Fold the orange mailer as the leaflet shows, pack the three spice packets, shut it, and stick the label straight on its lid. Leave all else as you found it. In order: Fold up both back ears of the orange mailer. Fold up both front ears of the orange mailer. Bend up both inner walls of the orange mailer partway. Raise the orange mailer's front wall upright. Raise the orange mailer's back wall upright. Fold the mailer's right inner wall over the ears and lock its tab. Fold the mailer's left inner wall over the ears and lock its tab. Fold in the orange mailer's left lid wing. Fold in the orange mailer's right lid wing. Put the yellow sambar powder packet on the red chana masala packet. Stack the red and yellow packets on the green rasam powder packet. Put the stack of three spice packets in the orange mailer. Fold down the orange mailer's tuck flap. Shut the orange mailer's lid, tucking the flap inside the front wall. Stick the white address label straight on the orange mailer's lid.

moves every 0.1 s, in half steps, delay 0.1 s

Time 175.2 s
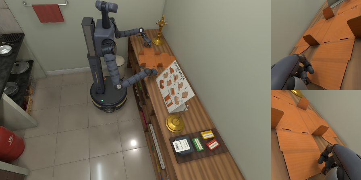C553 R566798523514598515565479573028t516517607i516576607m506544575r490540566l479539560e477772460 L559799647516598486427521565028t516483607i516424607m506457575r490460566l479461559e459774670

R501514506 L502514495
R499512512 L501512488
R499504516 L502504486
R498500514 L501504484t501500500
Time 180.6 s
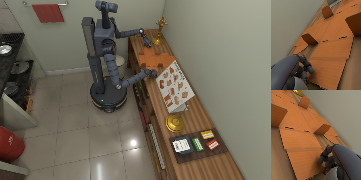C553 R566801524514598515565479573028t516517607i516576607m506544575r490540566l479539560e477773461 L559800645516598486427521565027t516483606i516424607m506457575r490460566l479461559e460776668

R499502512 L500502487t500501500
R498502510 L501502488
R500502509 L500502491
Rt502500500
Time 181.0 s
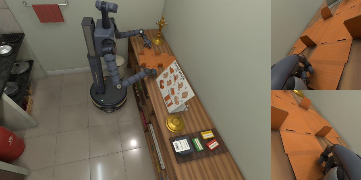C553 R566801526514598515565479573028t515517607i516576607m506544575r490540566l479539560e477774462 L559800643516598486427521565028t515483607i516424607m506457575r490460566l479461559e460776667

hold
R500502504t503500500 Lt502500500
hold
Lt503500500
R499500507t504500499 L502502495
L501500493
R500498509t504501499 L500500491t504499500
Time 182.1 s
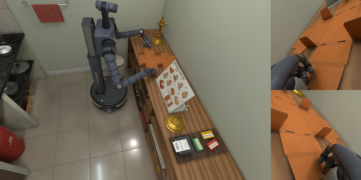C553 R566799526514598515565480573029t515516607i516576607m506544575r490540566l479539560e478774462 L560799643516598487427521566029t514485607i516424607m506457575r490460566l479461559e460776668

R498484510e504504509 L499484489t506497498
R499480512t505502499 L500480487
R498478514 L502478486
R497486512 L500486487t506498499
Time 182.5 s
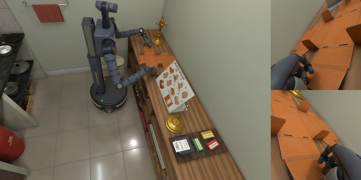C553 R566795527514598515565479573028t515517607i516576607m506544575r490540566l479539560e480774463 L559795642516598487427521566028t515483607i516424607m506457575r490460566l479461559e461775668

Rt505501499
hold
Lt506499499
R499502507 L502500490
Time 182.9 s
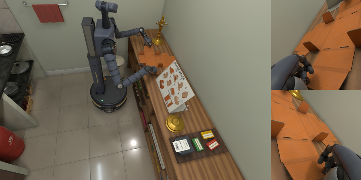C553 R566794527514598515565479573028t516517606i516576607m506544575r490540566l479539560e480773463 L559794642516598487427521566027t515483606i516424607m506457575r490460566l479461559e461775669

R497492512 L502492486
R498484519t505500499 L501484479t506499499
R497478526 L500478473
R497478530 L502478468
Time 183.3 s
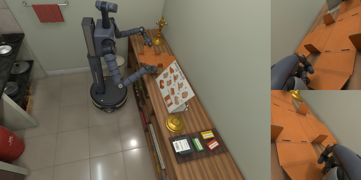C553 R566790529514598515565479573027t516517606i516576607m506544575r490540566l479539560e482773463 L560790639516598487427521566027t516482606i516424607m506457575r490460566l479461559e463774669

R497480535 L502482463
R498484537 L501484462e512508483
R499482538t502499500 L504482462t502501500
R495484540t500499500 L502484459
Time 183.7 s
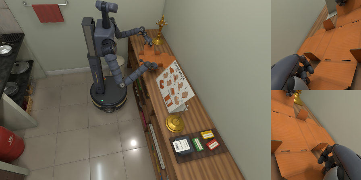C553 R566786537514598515565479573027t520518606i516576607m506544575r490540566l479539560e485774467 L560786632515598486427521565026t521482606i516424607m506457575r490460566l479461559e465775666

R497492544t499499500 L502492457t500502500
R498500541t499499500r500500501 L502500457t499501500m500500499
R500504531m500499499 L502504468t500500499
R502504517 L503504483
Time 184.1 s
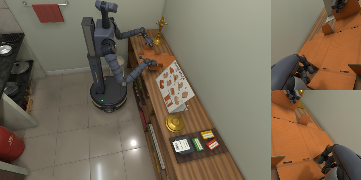C553 R565785544514598515565480573032t513514608i516576607m506545576r490540566l479539560e489775472 L560785624516598487428520566031t514486607i516424607m506455576r490460566l479461559e468776664

R500506509t505503498 L503504492t504497498
R500500504t506504498 L500500496
R502474499m500498497 L502474504t506496498m501502498
R504452494t507505497 L504452509
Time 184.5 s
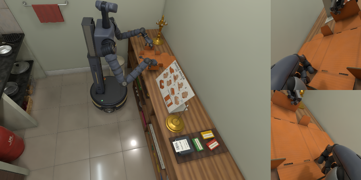C553 R565781544514598515565480573030t516516607i516576607m506544575r490540566l479539560e490774472 L561781625516598487428521566030t516485607i516424607m506455575r490460566l479461559e469776664

R502462495m500498497 L503460507t506496497m501503498
Rt504503498 Lm500502498
Rt502502498 Lt502497498m500502498
Rt502501499
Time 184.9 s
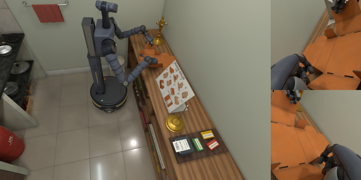C553 R566778544514598515565479573026t518518606i516576607m506544573r490540566l479539560e492773472 L561778625516598486428521566028t519483607i516424607m506456574r490460566l479461559e471774666

Rt501501499 Lt500498498
Rt501500499m500499500r500501500
Rt500500499 Lt500498498m500501500
R500500500500498500500t499500500i500496500 L500500500500500500500t499499499i500504500
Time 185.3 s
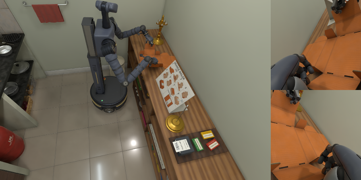C553 R566778544514598515565479573026t518518606i516576607m506543573r490541566l479539560e492773472 L561778625516598486428521566027t518482607i516424607m506457573r490460566l479461559e471774666

R497500499502488499500t498500500i500495500m500500501 L497500499497510499500m500500501
R496500497504476498500 L493500499496522497500t499500500i501505500
R496500495504470498500t499500500i500495500 L492500502496528497500i500505500m500499501
R494500496504470498500i501495500 L493500503496530497500i500505500
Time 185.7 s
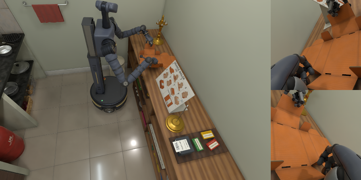C553 R565778543512597519553477582024t516518606i517571607m506543574r490541566l479539560e492771469 L560778625515597482437523575024t516482606i517429607m507457574r490460566l479461559e471773667

R494500496505470497500 L493500503496532497500i501505500
R494502496505470497500i500495500 L495500503496532497500i501505500
R496502495504470498500i500496500 L495502504497530499500i501504500
R496502495504470500500i500495500 L495502504497530499500i500504500e521494497
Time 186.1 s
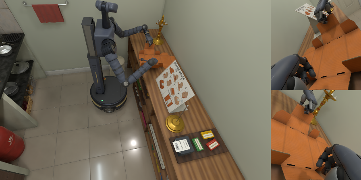C553 R563778543509596525530474592021t516518606i518565607m506543574r490541566l479539560e494769467 L558778626511597477459526588021t516482606i518436607m506456574r490460566l479461559e474770668

R495502494504470500500i500495500 L495502504495530498500i500504500
R497502493504470498500i500495500 L496500506495528498500i500504500
R499500494502478499500i500495500 L496502506497522499500i501504500
R499502494503486501500i500495500 L499502507498514501500i501504500
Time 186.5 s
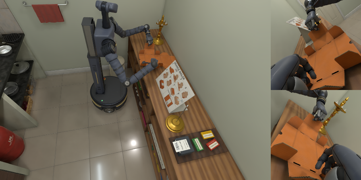C553 R563779542504596529513471595018t516518606i518559608m506543574r490541566l479539560e497767468 L557779627508596472477529593019t516482606i518440607m507456574r490460566l479461559e479769668

R499502494i500495500 L501502506i501504500
R501502493i500495500 L501502506i500504500
R503502492i500495500 L499502507i500504500
R501502493i500497500 L499502507i500504500
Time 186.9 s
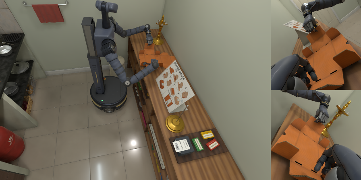C553 R563779540503596529511470595016t516518606i519555608m506543574r490541566l479539560e497767468 L557779628507596471478529593017t516482606i519444608m507456574r490460566l479461559e479768668

R500502496t500503500i500498499m500500499r500500499l500500499 L500502504i501504500
Rt501507499i501495497m500500497r500500497l500500497 Lt500498500i500501500
Rt501511498i502492495l501500497 Lt500494499i500503498m500500498r500500498l500499499
Rm500500497r500500497 Lt501491498i501505496m500500497r500500497l501500497
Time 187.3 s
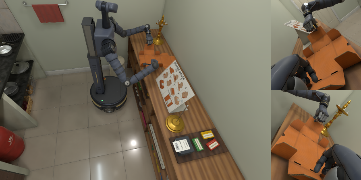C553 R563780540503596529511470595007t517524606i520550606m506543571r490541564l479539558e497767467 L557780629507596471478529593013t516480606i519447607m507456574r490460566l479461559e479768668

Rt501509498i501493497m500500497r500500497l501501497 Lt501490498i502507496m500500497l501500497
Rt501508498i501493497m500500497 Li501505497m500500497r500500497l501499497
Rt501508499i501494498m500500497r500500497 Lt501493498i501506498m500500497r500500497l501500498
Rt501507497i501493496m500500497r500500497l500500498 Lt501492498i501506498m500500497r500500497l500500498
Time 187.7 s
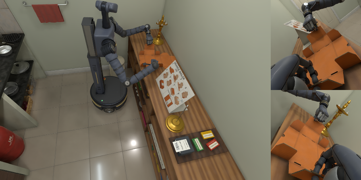C553 R563780540503596529511470595000t517532606i520547606m506543568r490541561l479540555e497767467 L557780629507596471477529593000t517470605i521454603m507456570r490460562l479460555e479768668

Ri502492494m500500497l500500498 Lt501493498i501507498m500500497r500500497l500500498
Rm500500497r500501497l500500498 Lt501493497m500500497r500500497l500500498
Rm500500497l500501498 Li502508494m500500497l500499498
Lm500500497r500499498l500499498
